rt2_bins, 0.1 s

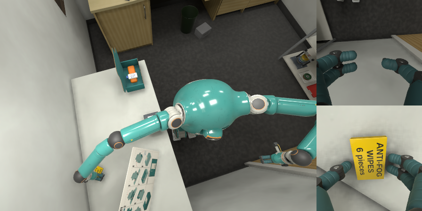R 277 -806 12, 8 -4 -100, 53 85 0, 63, tips 0 -41 140, 12 40 141, -12 39 141. L 349 298 168, 4 0 -100, -1 100 0, 40, tips 0 29 129, 12 -28 131, -12 -28 131. Base. Camera 202 -341 1145, -29 4 -96, 16 99 -1

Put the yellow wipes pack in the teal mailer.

0 128 128 128 128 128 128 157 128 130 127 128 127 127 128 127 128 128 128 128 128 128 128 174 128 128 128 128 128 128 128 128 128 128 128 128
